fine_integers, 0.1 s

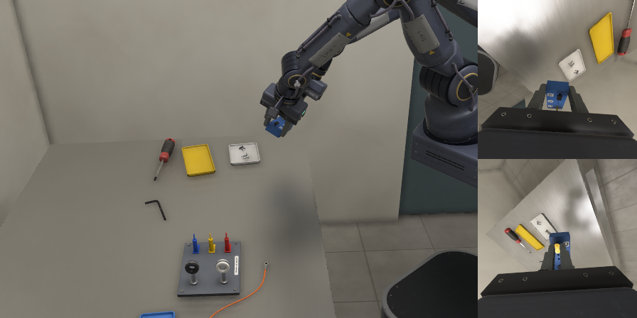R 426 401 134, 21 49 -84, -84 -35 -42, 10. L 386 479 132, 46 -8 -89, 84 36 40, 44. Camera -668 1364 847, 70 -50 -51, -61 -79 -6
42605,40064,13377,-22069,13349,1036,968,38644,47939,13220,15449,22013,2803,4370

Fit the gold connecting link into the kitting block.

42385,39861,13973,-22065,13341,1038,0,38649,47926,13273,15433,22000,2799,3368
